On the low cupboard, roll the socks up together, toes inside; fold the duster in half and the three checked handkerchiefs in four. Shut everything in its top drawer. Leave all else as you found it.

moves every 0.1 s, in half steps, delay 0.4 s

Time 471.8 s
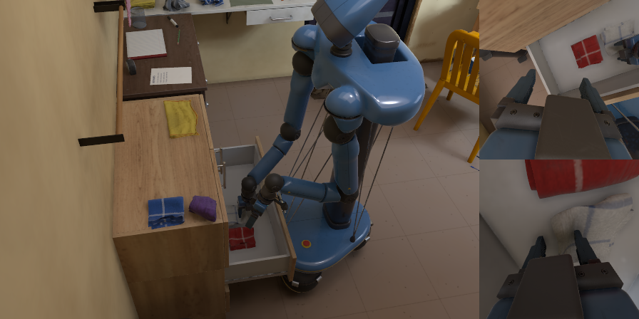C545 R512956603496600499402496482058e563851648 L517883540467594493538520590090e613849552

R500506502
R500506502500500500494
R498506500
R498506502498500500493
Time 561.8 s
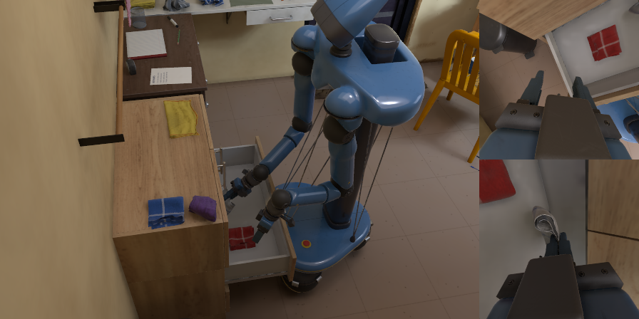C545 R485922602427568487434426488007e578851662 L522883520466594494538520590060e610849560

R498524500501500492500
R504524501501500492500
R512524502501500492500
R518524503502500490500
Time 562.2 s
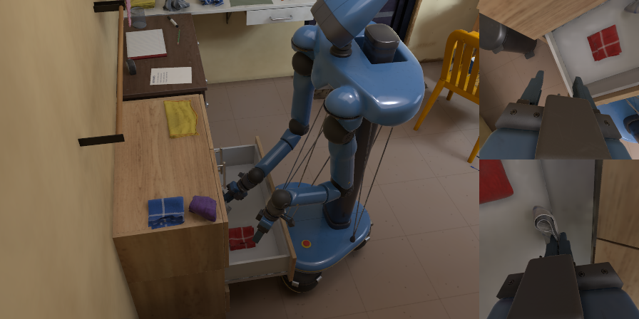C545 R481928601430570487431429488007e574852658 L522883520466594494538520590060e610849560

R524524504502500490500
R528524505502500490500
R530524505502500490500
R530520505501500492500
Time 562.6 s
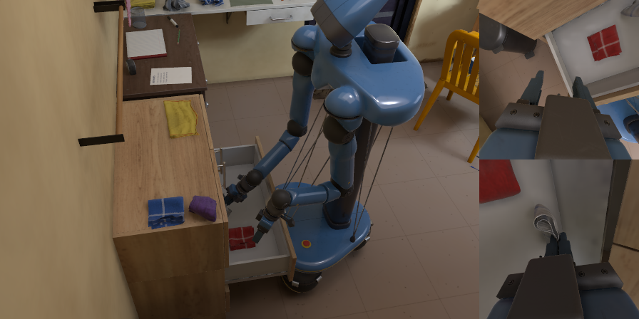C545 R481933601433574488428432487007e572852656 L522883520466594494538520590060e610849560

R530520505501500492500
R528520505502500490500
R526518505502500490500
R526518505502500490500
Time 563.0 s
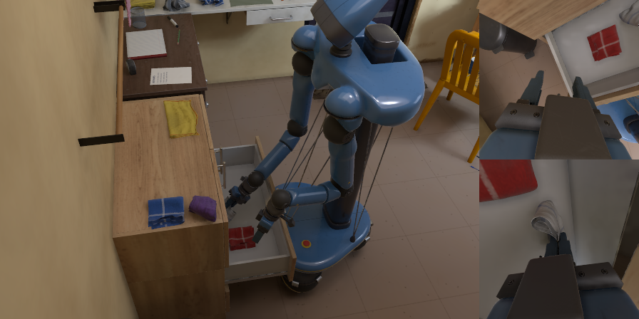C545 R487939602440579489422439486007e572852656 L522883520466594494538520590060e610849560

R526518505502500490500
R524516504502500490500
R524516504502500490500
R524514504502500490500
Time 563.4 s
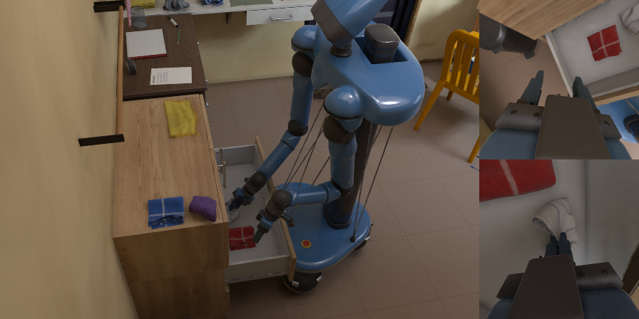C545 R494943603445583490418444485007e573852657 L522883520466594494538520590060e610849560

R522512504502500490500
R512508502
R504502501501500496500
hold
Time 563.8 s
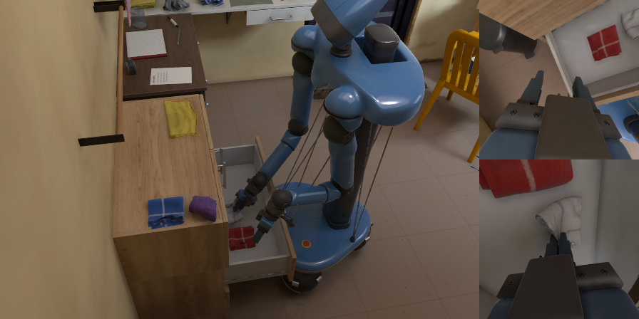C545 R499947604451587492414451484007e573852658 L522883520466594494538520590060e610849560

hold
hold
hold
R506504501
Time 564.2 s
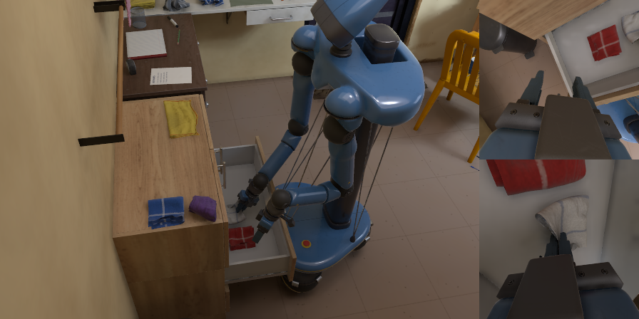C545 R502949605456589493412455484007e573852658 L522883520466594494538520590060e610849560

R512510502499498496500
R514512503499498494500
R514510503501500494500
R516510503501500494500
R514508503501500496507
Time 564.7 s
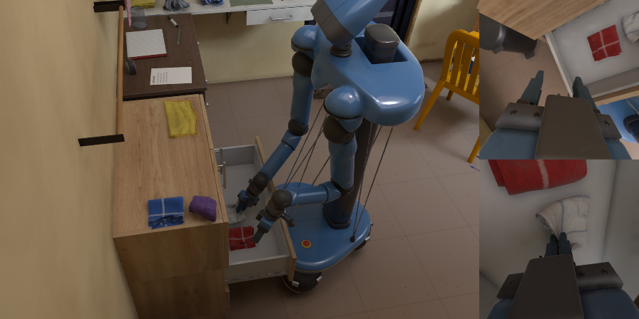C545 R503950605457590492412456484007e573852658 L522883520466594494538520590060e610849560

R508504501501500494500
R504500499501500492519
R506496499502500490500
R512494502502500490532
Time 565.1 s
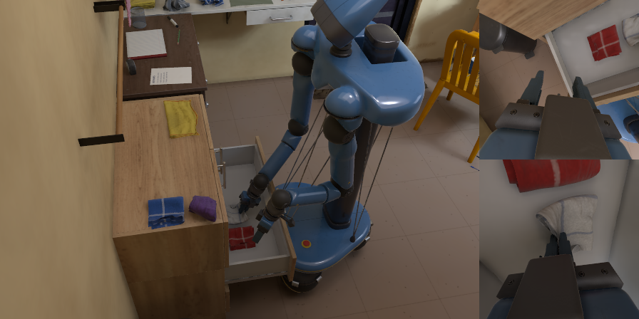C545 R506952605461592492410460483007e573852658 L522883520466594494538520590060e610849560

R515492505502500488500
R519492506503500482524
R524490504504500480500
R524492502504500478500
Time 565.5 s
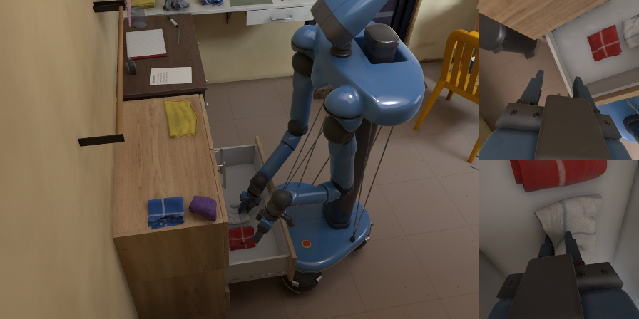C545 R508952605466594493408466483032e573852657 L522883520466594494538520590060e610849560

R522496504504500480500
R520498504503500484500
R520500504503500486500
R514496503502500488500
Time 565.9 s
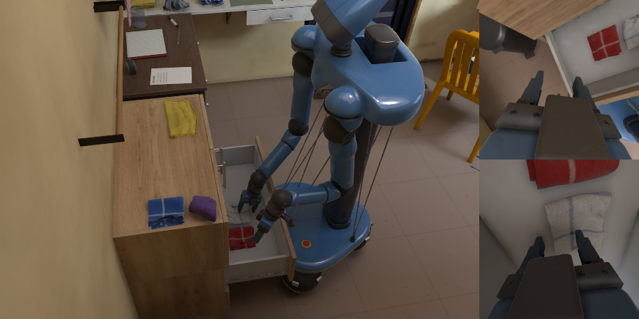C545 R512950607479598496404478482063e573852658 L522883520466594494538520590060e610849560

R508482501
R502466500
R494446501
R486436499500500502500
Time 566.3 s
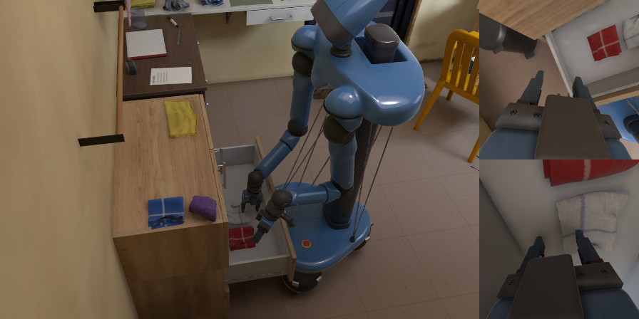C545 R517950607491600498402491482063e572852657 L522883520466594494538520590060e610849560

R490456498
hold
hold
hold
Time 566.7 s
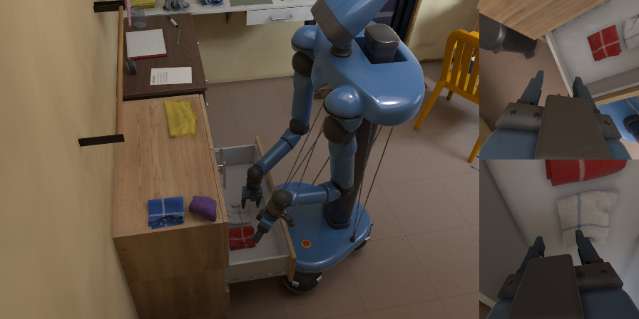C545 R517942607492600498402492482063e575852659 L522883520466594494538520590060e610849560

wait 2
R493470503499512504500
R489442506497524508500
R490434512495528507500
R489436516495530505500
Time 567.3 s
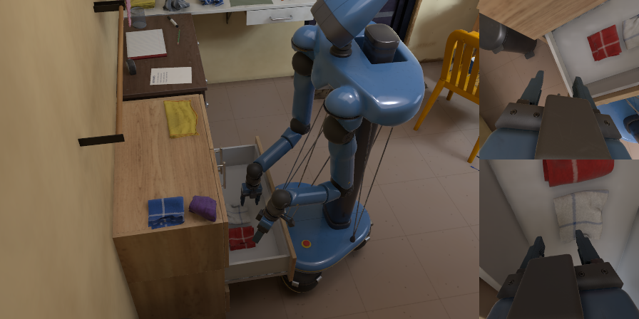C545 R515937607492600498402491482063e576852660 L522883520466594494538520590060e610849560

R486438520495530505500
R487442524495530507500
R486442530495532507500
R485444536493532505500
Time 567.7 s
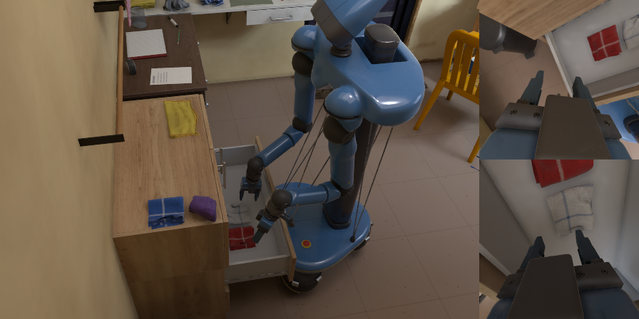C545 R514927609487599497401487496063e579851663 L522883520466594494538520590060e610849560

R484444544491532504500
R482444552491532504500
R479444559491534504500
R480446563493534505500
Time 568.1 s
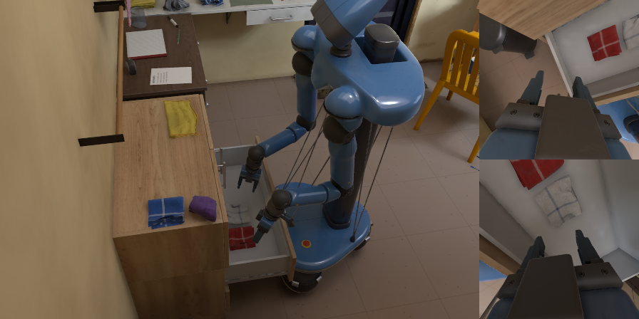C545 R511914614482598496404483520063e584850666 L522883520466594494538520590060e610849560

R480452563493532507500
R480458563491532506500
R483464560491534504500
R486472554491534502500
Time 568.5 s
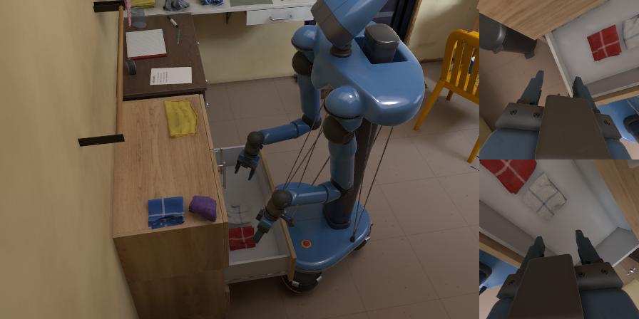C545 R507901625477597494413482545063e591849666 L522883520466594494538520590060e610849560

R487478550491532502500
R487480547491532502500
R488482545489534502500
R488484543489532502500
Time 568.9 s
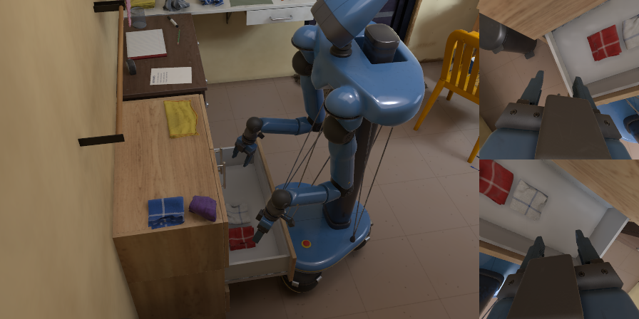C545 R503892638472596494425483564063e596848662 L522883520466594494538520590060e610849560

R489490541489532502500
R491494537489530502500
R496496524494518501500
hold
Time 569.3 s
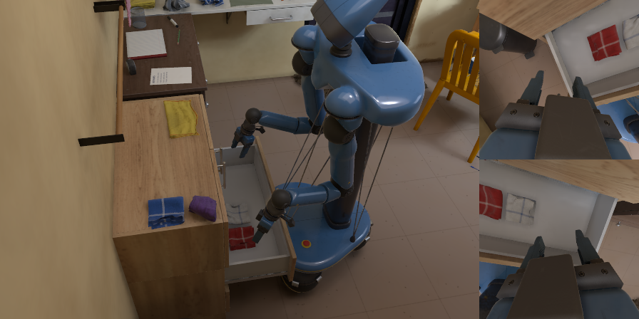C545 R500887649469595494445487582063e596848657 L522883520466594494538520590060e610849560

hold
hold
hold
L500498500
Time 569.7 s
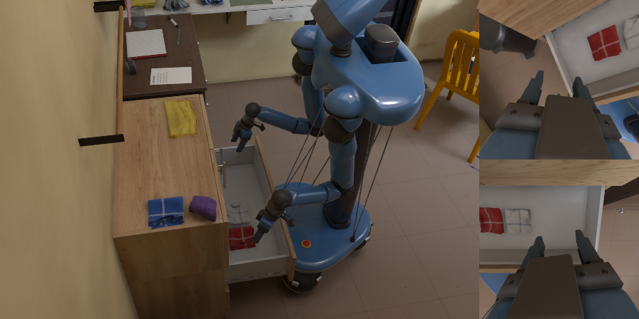C545 R498885657466594493465494593063e595849653 L522883520466594494538520590060e610849560

R500494500e502492500 L500492500e498494498
R500482500e502482500 L498482500e498482498
R500470500e502470500 L500472500e500470500
R500460500e500462500 L500462500e500462500
R500452500e500458500 L500452500e498460498
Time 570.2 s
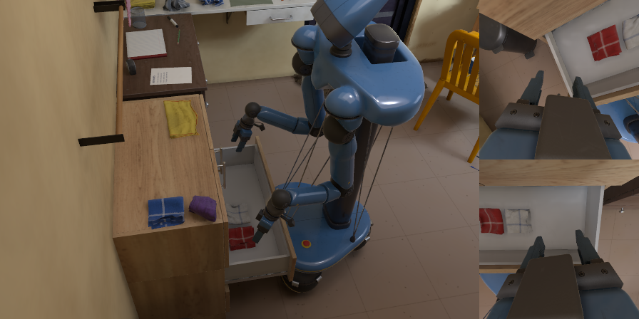C545 R498885657466594494465494594063e595849653 L522882520466594494538520590060e610849560

R500450500e500458500 L500448500e496460497
R498452500e500460500 L500452500e498460498
R498458500e500460500 L500458500e498460500
R500460500e502460500 L500460500e500460500
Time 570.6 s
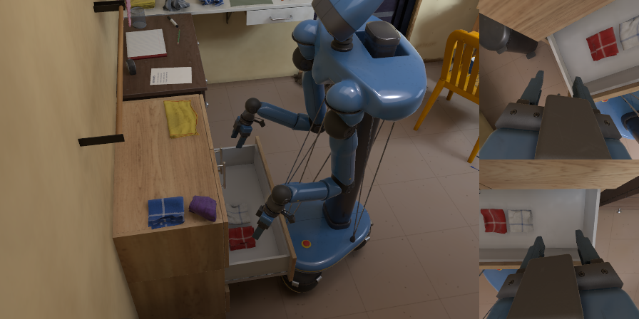C545 R498879657466594494465494594063e595843653 L522876519466594494538520590060e609843560

R500462500e502460500 L500462500e500460500
R500462500e502460500 L500462500e500460500
R500460500e502460500 L500460500e500460500
R500460500e502460500 L500460500e500460500
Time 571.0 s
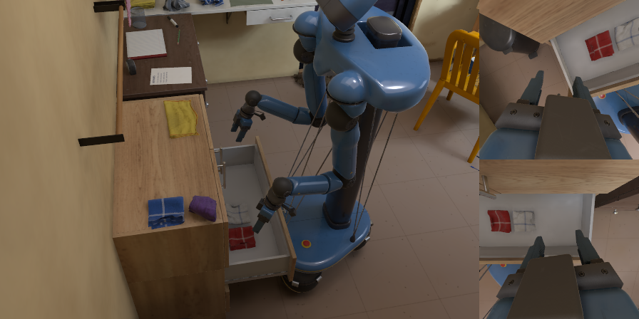C545 R498867657466594494465494594063e595834654 L522864519466594494538520590060e609834560

R500460500e502460500 L500460500e500460500
R500460500e502460500 L500460500e500460500
R500460500e502460500 L502460500e500460500
R500460502e502460500 L500460500e500460500
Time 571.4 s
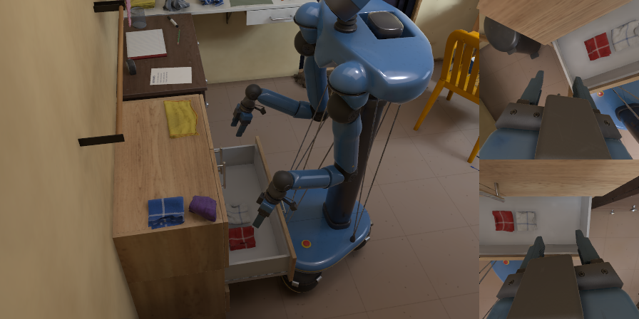C545 R498858657466594494465494594063e595825654 L522856519466594494538520590060e609825560

R500460502e502458500 L500460500e500460500
R500464500e504458501 L500464500e502458500
R500474500e506460501 L500474500e504460501
R500484500e504474501 L500486500e502476500
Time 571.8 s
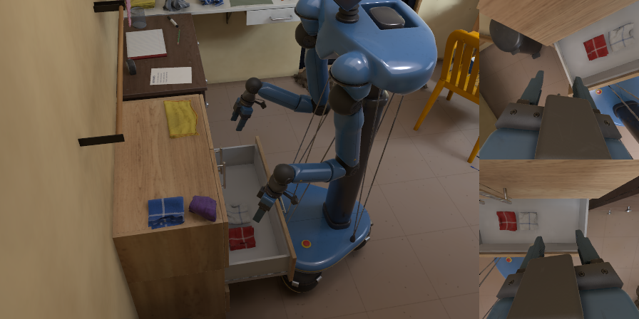C545 R498849657466594494465494594063e595816654 L522847519466594494538520590060e609816560

hold
hold
hold
hold
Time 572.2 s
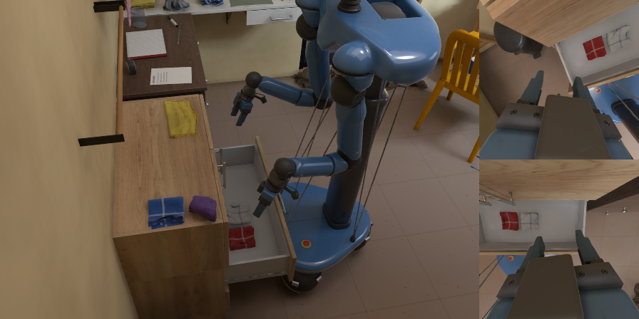C545 R498843657466594494465494594063e595807653 L522840519466594494538520590060e609807560

L491460502498506500504
L483424505496512501500
R500500500 L473418503493514503500
L463428501493514503500
L455440500493514505500
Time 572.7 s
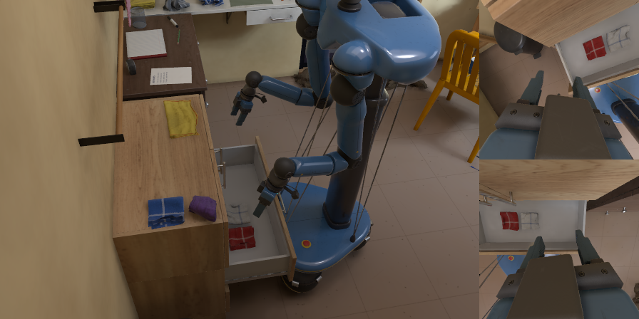C545 R498842657466594494465494594063e595806653 L522840519466594494538520590060e609806560

L452450497493514507500
L444462496491520502500
L434472494491526496500
L420478493489526494500
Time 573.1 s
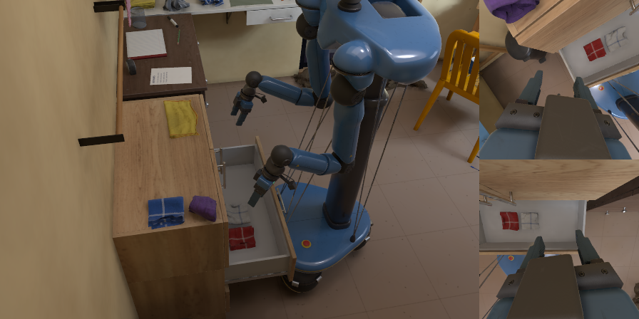C545 R498842657466594494465494594063e595806653 L516824520464593493547524585064e600808554

L408482489489526494500
L401486488489528494500
L401488488492528490500
L406492489494526487500
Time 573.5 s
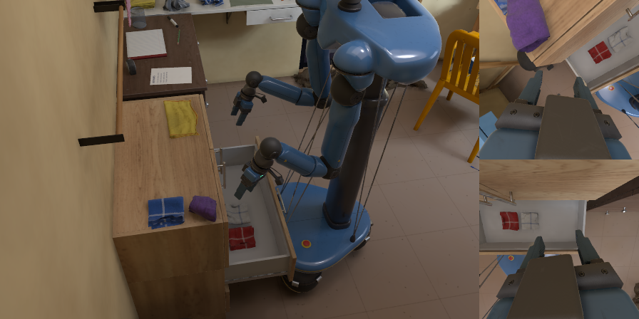C545 R498842657466594494465494594063e595806653 L504815519462592493559530575064e585809548

L413498488495524485500
L415504488497524483500
L415506488499522482500
L417508489499522482500
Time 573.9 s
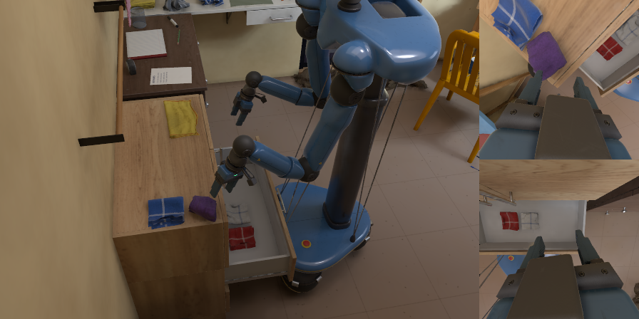C545 R498842657466594494465494594063e595806653 L483812517466594493575531559064e563804541

L421512490499522482500
L426514491501520484500
L433514490501520486500
L443518492500518488500
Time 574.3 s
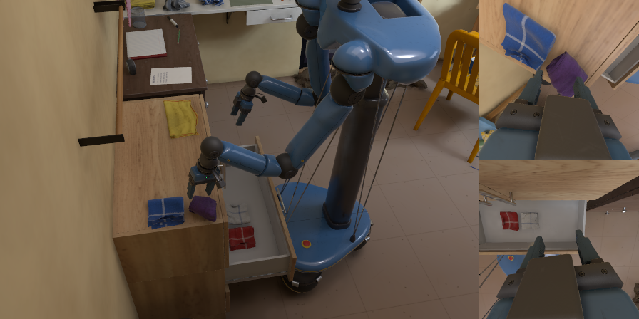C545 R498842657466594494465494594063e595806653 L466812515477597496586523545064e543794536

L450522493500512490500
L458526494500510490500
L468526496501510492500
L482518497
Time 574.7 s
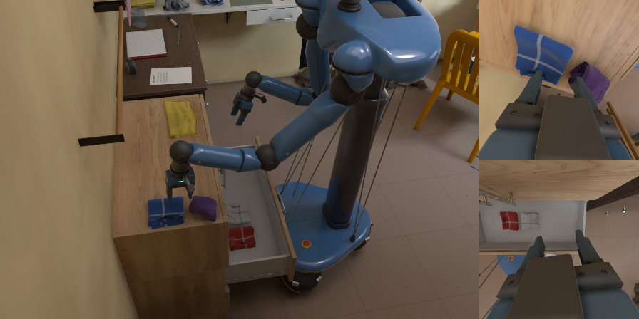C545 R498842657466594494465494594063e595806653 L446815512492600499596508528064e526779532

hold
hold
hold
L500518502500500500494
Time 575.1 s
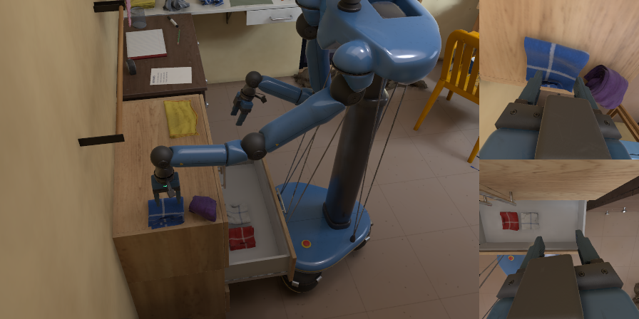C545 R498842657466594494465494594063e595806653 L437820511500600500598500519064e515764531

L498536502
L498538502
L498530500
L498522500
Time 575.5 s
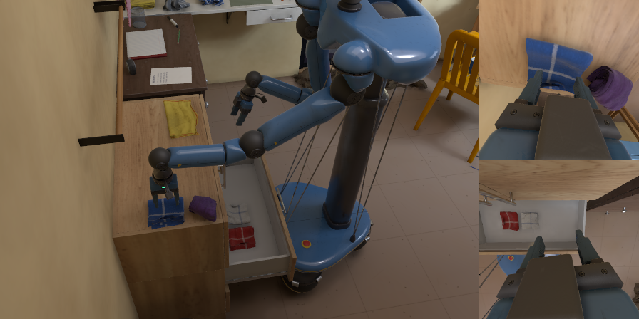C545 R498842657466594494465494594063e595806653 L436821511500600500598500518064e514763530

L500518500
L500514500
L500512500
L500508500
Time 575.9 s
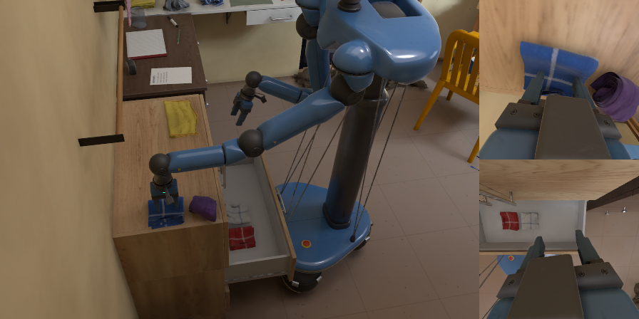C545 R498842657466594494465494594063e595806653 L436829511500600500598500518058e513762530

L500504502
L498504510500498500500
L497504518500496500500
L494504523500494500500
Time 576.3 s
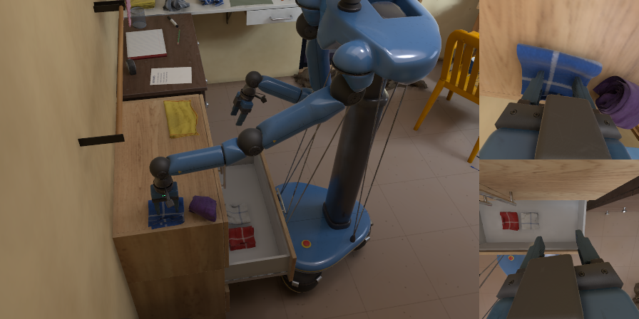C545 R498842657466594494465494594063e595806653 L436832511500600500598500518058e512760530

L493504529500494500500
L494504533500496500500
L494504535500496500500
L494504533500492500500
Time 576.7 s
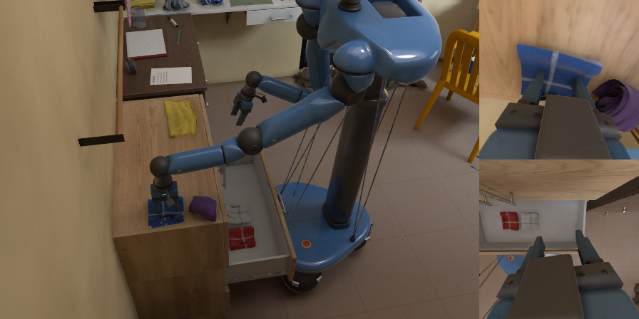C545 R498842657466594494465494594063e595806653 L435833513500600500598500520058e512760531

L494504531500488500500
L496504534500480500500
L498504534500476500500
L500504535502474500500
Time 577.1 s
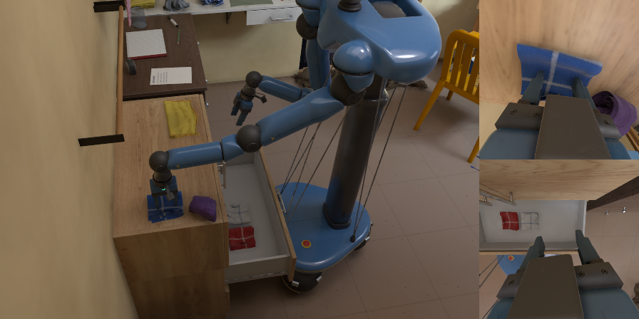C545 R498842657466594494465494594063e595806653 L434833519500600500597500524058e511760534

L500504535502474500500
L502504535500472500500
L504504533500472500500
L505504529500474500500
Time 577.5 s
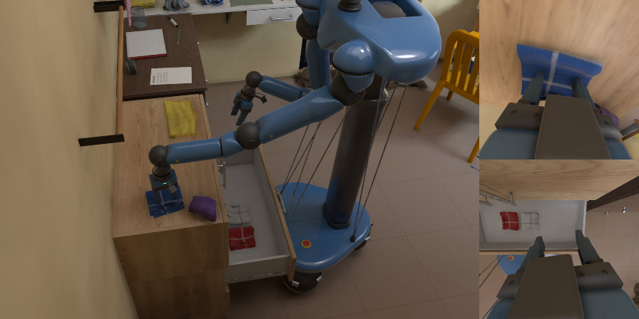C545 R498842657466594494465494594063e595806653 L433833526500600499593500536058e511760538

L504504525500472500500
L504504523500470498500
L506504521500470498500
L507504520500470500500
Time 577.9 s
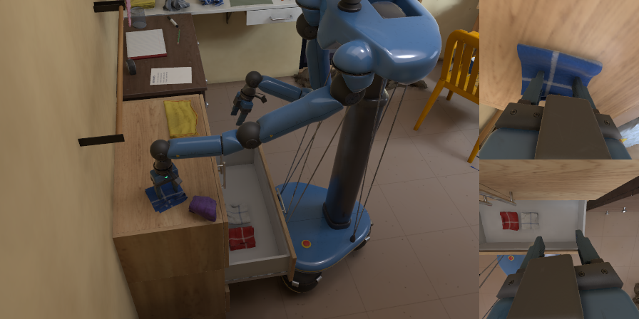C545 R498842657466594494465494594063e595806653 L433833533500600500584501555058e512763542

L507504520500468500500
L509504518500468500500
L509504518500468500500
L509504516502468500500
